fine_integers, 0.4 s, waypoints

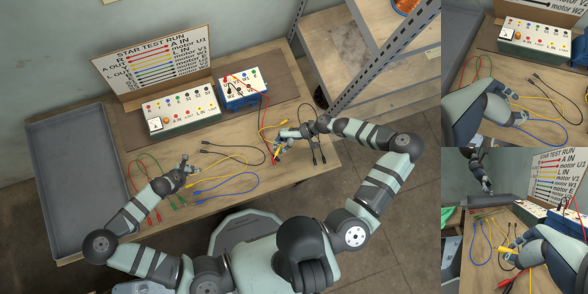R 402 -176 970, -46 53 -71, 75 66 0, 2, tips 13 29 104, 14 50 105, 6 38 52, -8 36 47. L 425 149 1012, -7 -76 -65, -57 -51 65, 17, tips 12 -19 105, 13 -60 105, 6 -37 63, -9 -34 56. Base. Camera 180 129 2268, 23 -7 -97, -32 -95 0
40202,-17601,97014,-9823,-21899,-4101,220,1346,2896,10400,1352,4981,10498,552,3772,5214,-829,3584,4662,42516,14948,101185,21773,-7187,2417,1714,1225,-1861,10460,1260,-6007,10518,555,-3664,6251,-871,-3376,5571,0,0,0

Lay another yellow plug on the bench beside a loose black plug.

39351,-20118,94645,-5024,-23145,-2031,0,1460,3664,10184,1455,4215,10265,548,3777,5212,-830,3588,4701,42512,14953,101185,21770,-7187,2415,1727,1213,-1879,10489,1290,-6073,10488,548,-3724,6266,-885,-3376,5538,-6,-15,-1
